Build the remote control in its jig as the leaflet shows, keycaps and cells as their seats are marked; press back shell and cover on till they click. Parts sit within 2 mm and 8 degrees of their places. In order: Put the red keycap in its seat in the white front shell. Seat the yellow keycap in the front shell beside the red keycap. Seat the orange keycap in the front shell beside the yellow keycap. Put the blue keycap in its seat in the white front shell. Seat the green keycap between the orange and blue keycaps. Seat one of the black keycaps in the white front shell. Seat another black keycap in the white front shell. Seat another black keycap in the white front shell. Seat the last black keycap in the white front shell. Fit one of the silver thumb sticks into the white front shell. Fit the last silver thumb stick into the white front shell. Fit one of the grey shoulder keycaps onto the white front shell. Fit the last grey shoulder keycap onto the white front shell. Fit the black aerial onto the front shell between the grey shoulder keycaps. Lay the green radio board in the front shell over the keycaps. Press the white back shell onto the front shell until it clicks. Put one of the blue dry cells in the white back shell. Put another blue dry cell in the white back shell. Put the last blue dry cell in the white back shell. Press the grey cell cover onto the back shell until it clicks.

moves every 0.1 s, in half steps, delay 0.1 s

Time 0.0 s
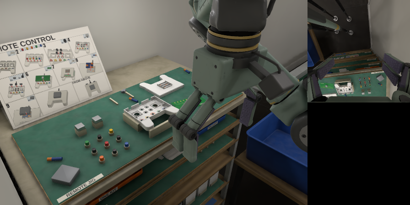C532 R523565325500600500415500447120e535540407

hold
B502502500
B506508500
B512516500
B518524500
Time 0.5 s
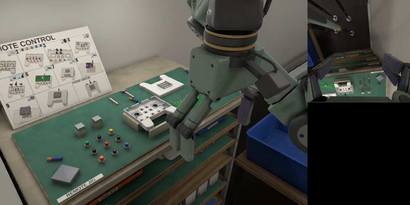C532 R521564326500600500415500447120e534540407

B523530501
B526535501
B529539500
B530541500
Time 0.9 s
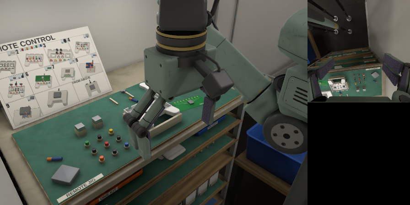C532 R504564327500600500415500447120e519540408

B529539501
B527536501
B525532500
B521528500
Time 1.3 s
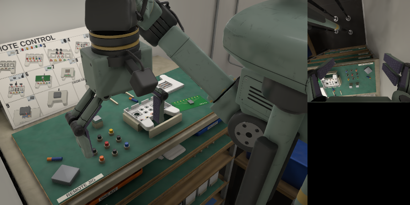C532 R484565328500600500415500447120e498540410

B516521500
B510513500
hold
hold
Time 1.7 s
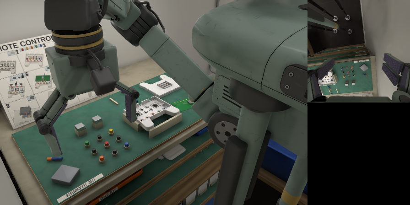C532 R473565329500600500415500447120e486541411

hold
hold
hold
R497508510500512500460
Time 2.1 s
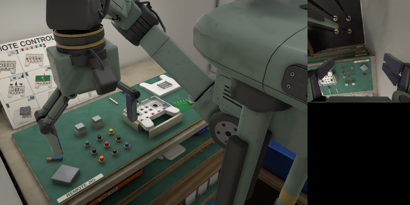C532 R474565329500600500415500447120e486540411

R497516521500528500460e511504523
R492530536500552500460e507522537
R488542548500570500460e522520551
R487550558500584500460e535518561
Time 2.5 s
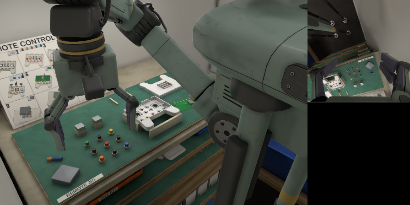C532 R473569335500600500404500472106e488542415

R488550563500590500460e535522561
R487554565500592500460e545516559
R486556566500594500460e546520557
R487552565500592500460e542522551
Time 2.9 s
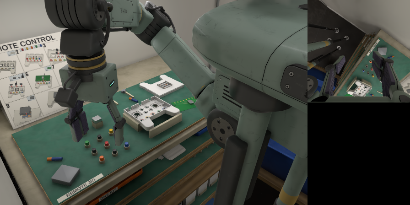C532 R470581348500600500407500537070e496546428

R485554564500594500460e550514548
R485554564500594500464e545520544
R487552565500592500500e544522541
R487554565500592500500e544524539
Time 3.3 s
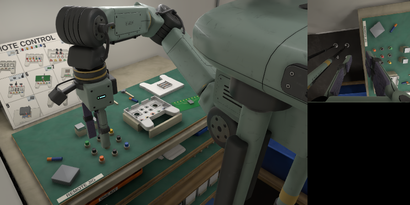C532 R466592362500600500453500588033e505551439

R486552562502592501500e539526534
R486554562502594501500e543518530
R487552565500592500500e542522529
R487552565500592500500e539528530
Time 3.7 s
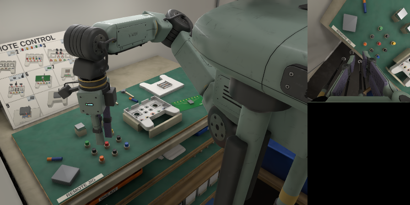C532 R463604375500600500519500598020e514556447

R487554565500594500500e541518522
R487554565502594501500e544502515
R486550562502588501500e532524520
R487544554500578500500e523530518
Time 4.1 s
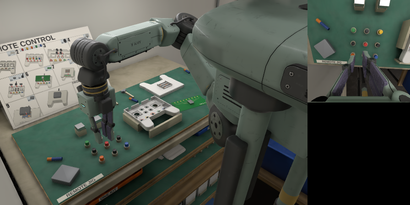C532 R460615389500600500577500564020e523559452

R489538546500566500500e521516512
R494526530502546501500
R497516521502530501500
R499510511500516500500
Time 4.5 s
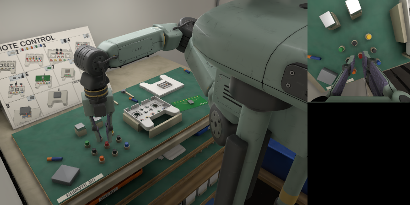C532 R458623398500600500597500526020e528563455

R498502504
hold
hold
hold
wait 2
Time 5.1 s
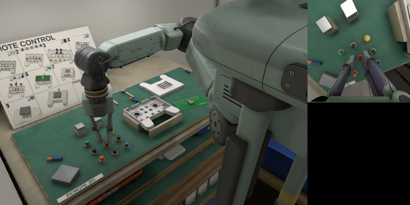C532 R458623399500600500598500521020e528563455

R506502501502502501500
R511502501502506501500
R509504500
R503508499
R500514500
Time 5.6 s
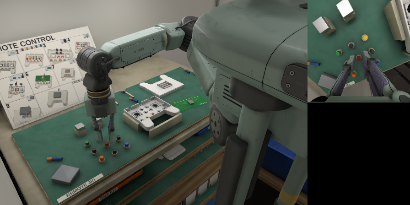C532 R459624399500600500598500519020e530563455

R500514500
R500510500
R500506500500500500489
hold
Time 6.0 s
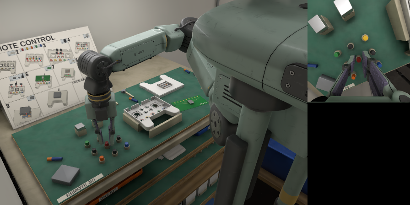C532 R459626399500600500598500519020e529564456

hold
hold
R500496500
R500484500
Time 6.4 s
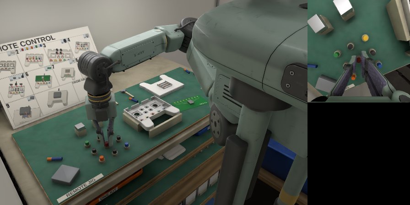C532 R459627399500600500598500519011e529564456

R505468504500506500500
R524458523500526496500
R545456544499548493500
R562464561500566491500e580500510
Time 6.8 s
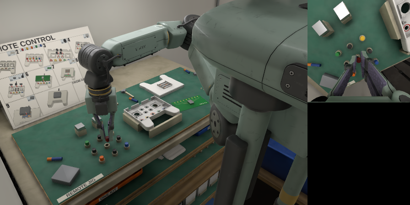C532 R461621400501600500599499511011e533561455

R570472567498576490500e588516511
R574476573496582489500e599504501
R573482570496578489500e600490490
R563504559496566489500
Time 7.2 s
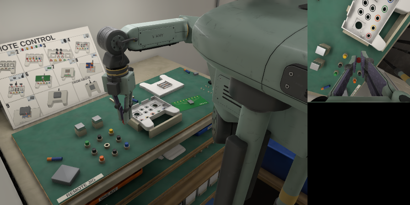C532 R475614414506600497591493459011e552560457

R547528545495552493500
R530534530495534496500
R518526518499518497500
R508514506501508498500
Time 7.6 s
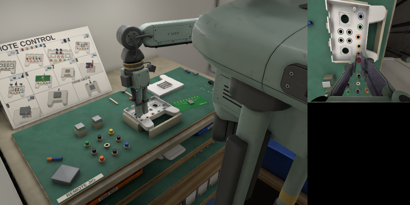C532 R486618425509599490567487427011e568561455

hold
R500500500
hold
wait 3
R498494499500488500540
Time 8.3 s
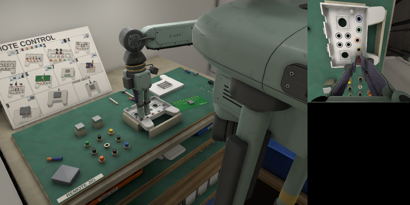C532 R487619426509599490565486425011e569561455

R497488496500474500540
R495488493500452500540
R491490491502434501540e469520514
R489492490502422501537e464526516
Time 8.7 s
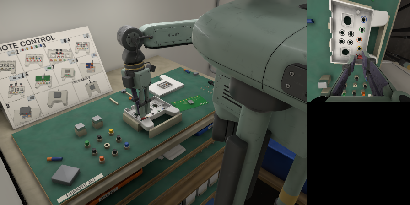C532 R486617425511599492578486439023e566562455

R488492488501412503500e462528515
R488492488499412502500e471498504
R486492487499410502500e476488499
R488490488501410503500
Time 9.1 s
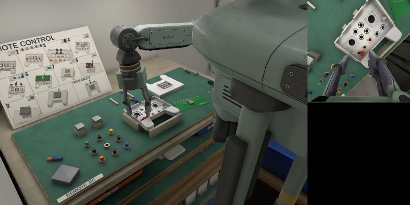C532 R484616422512599499599488495058e559566458

R488492488499412502500e485494499
R487492489499412502500e485494499
R488490488499412502500e488504503
R486492487497412501500e491498500
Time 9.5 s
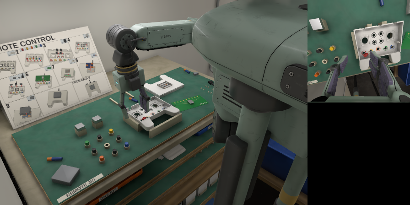C532 R481614420509599506582489557060e555564458

R486492487497412501500e490504502
R486490487497412501500e496494498
R488492488497410501500e496500500
R488492488498410499500e490514506
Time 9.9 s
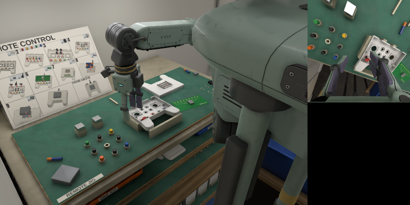C532 R478612417503600508531491595060e553565458

R488492488497412501500e495506502
R486492487497412501500e495506502
R488490488498412499500e495502502
R486492487498410499500e491502500
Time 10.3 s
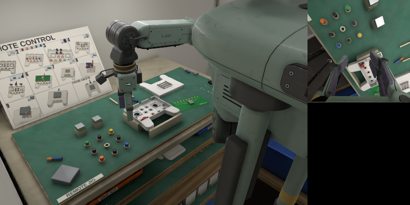C532 R476610414497600507466493594060e552566458

R488492488498410499500e486510502
R488492488498412499500e487504500
R488492488498414499500e484506501
R488492488499412497500e485498499
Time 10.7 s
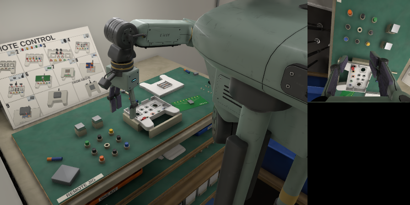C532 R473608412495600503416494553060e550567459

R488490488499410497500e480500499
R489490486501410498500e478502500
R489492486500412500500e481496498
R488492488501412498500e479492497
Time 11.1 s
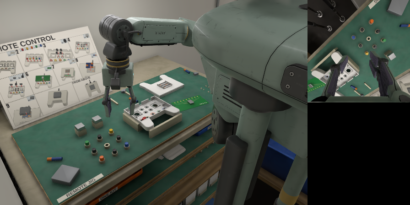C532 R471606409496600499401496491060e545567459

R488492488501412498500e478492496
R486492487501412498500e471504500
R488492488501410498500e476490495
R488492488501410498500e476492495
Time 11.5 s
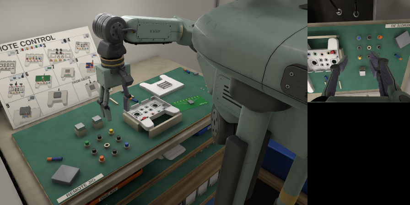C532 R468604406498600498426497432060e541567458

R488490488503412499500e479484492
R488490488502410501500e474496494
R488490488502412501500e470506497
R488492488502412501500e474496494
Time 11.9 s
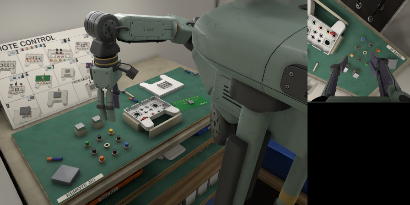C532 R466602403500600498483498401060e536564457

R488492488503414499500e474496494
R490492489502424501500e470512497
R491496491500436500500e471524501
R494496495502452501500e475522501
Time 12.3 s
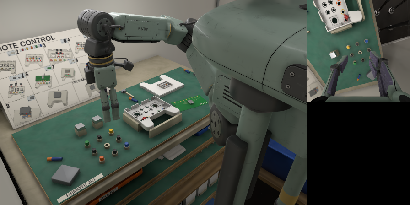C532 R463601400501600500543499410060e530566456

R496496494502468501500e472532502
R497500496500484500500
hold
hold
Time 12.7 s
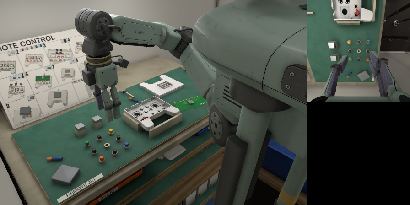C532 R462600399500600500565500424060e524571456

hold
hold
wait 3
R503500504500514500466e516480499
R508504506500532500500e534462499
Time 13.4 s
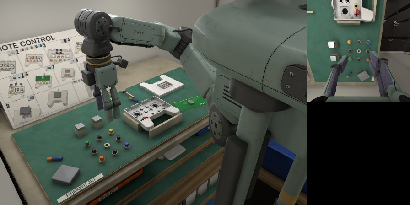C532 R462600399500600500564500424060e524571456

R514506511500556500500e545462499
R517510515500574500500e547466498
R518512518500586500500e550468497
R520512518500592500500e550472497
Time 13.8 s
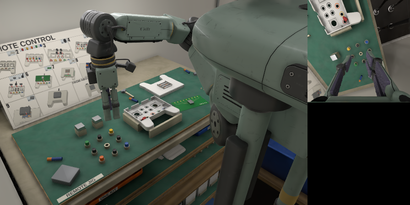C532 R465602402501600500525500403036e533564456

R520512518500594500500e545482499
R520514518500594500500
R520512518500594500500
R520512518500594500500e546480493
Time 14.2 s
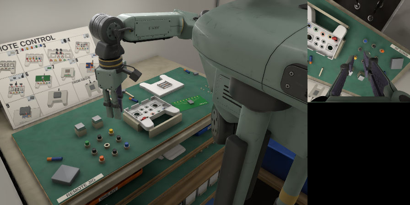C532 R469605406500600500458500409026e542559456

R523512518500594500500e534506503
R522512519500594500500e531510504
R520512518500594500500e530514506
R520514518500594500500e533504500
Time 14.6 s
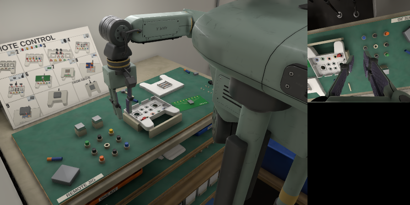C532 R474607410500600500409500458026e551557455

R520512518500592500500e535498497
R520512518500594500500e532502498
R521512517500592500500e529508499
R520514518500594500500e529510500
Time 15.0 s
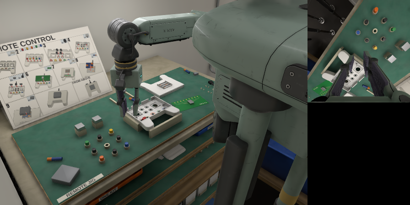C532 R478610414500600500403500525026e558558455

R520512518500594500500e534498494
R520512518500596500500e530506497
R520512518500594500500e531504495
R520514518500592500500e527514500
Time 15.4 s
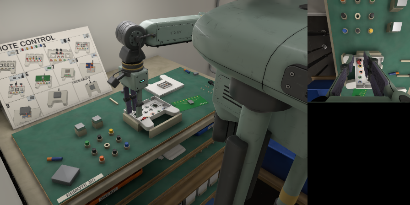C532 R483613418500600500441500581026e564559455

R522514519501594498500e529502494
R522512519500592500500e530504492
R519510516500584500500e524510496
R514508511500570500500
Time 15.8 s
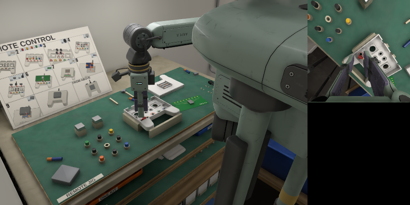C532 R487615422500600500505500600026e571560454

R511508510500552500500
R507504508500534500500
R503502504500518500500
hold
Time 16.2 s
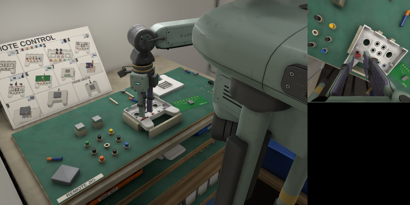C532 R489617424500600500539500592026e575560452

hold
hold
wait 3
R504502506500494500500
R505504513500490500500
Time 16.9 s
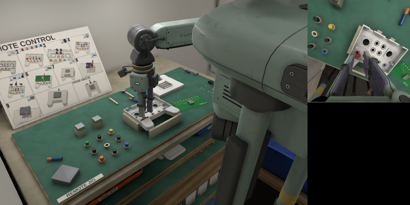C532 R489617424500600500539500592026e575559452

R506506516500492500500
R505508513
R504508511
R503508508
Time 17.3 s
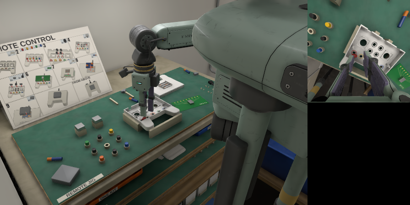C532 R490618427500600500534500594026e577561452

R502508505
R500508500
hold
R500504500
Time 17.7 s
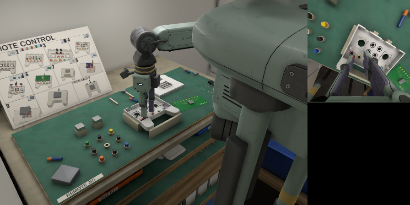C532 R490620428500600500535500594026e578562452

R501502503
R500500504
R501500507
R499500511
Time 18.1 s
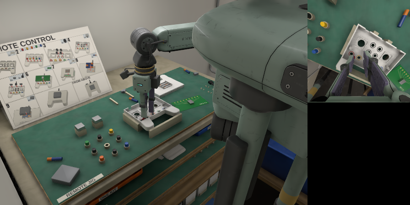C532 R490620428500600500535500594026e578563452

R500500513
R499500515
R499500515
R500500513
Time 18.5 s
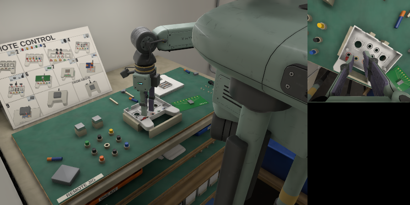C532 R490620431500600500535500594026e578563452

R500500509
R499500506
hold
hold
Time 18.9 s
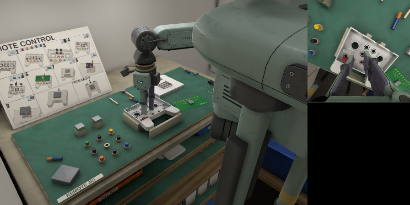C532 R490620433500600500535500594026e579564452

R500498500
R500496500500498500500
R500488500500492500500
R499484497500480500497
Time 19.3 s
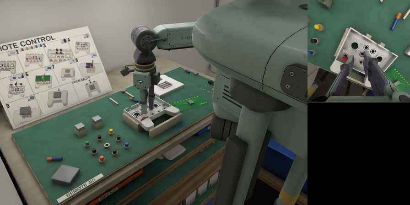C532 R490620433500600500533500594026e579564452

R499486497500460500500
R500494496500440500500
R500498496500426500500
R500500496501418498500
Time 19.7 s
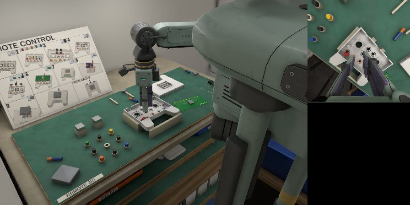C532 R490617432499600500500500600023e578566454

R501500494500416500500e493526510
R501500494500414500500e496506503
R502498496500414500500
R500498496500420500500e499492497
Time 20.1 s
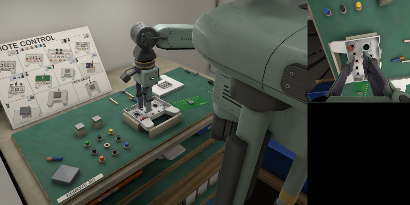C532 R490617431500600500441500581023e576571456

R500500496500430500500e500488496
R500500496500442500500
R499500497500456500500
R500500500500470500500
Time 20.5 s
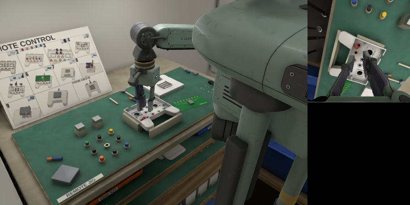C532 R490617430500600500410500544023e576571456

R501500498500484500500
hold
hold
hold
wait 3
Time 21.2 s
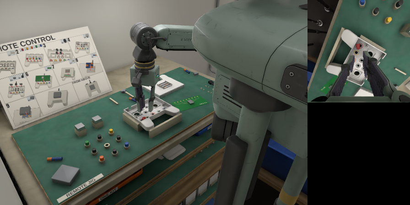C532 R490617430500600500406500534023e575573456

R500500500500512500533
R500500500500528500500
R501500498500546500500
R502502496500562500500
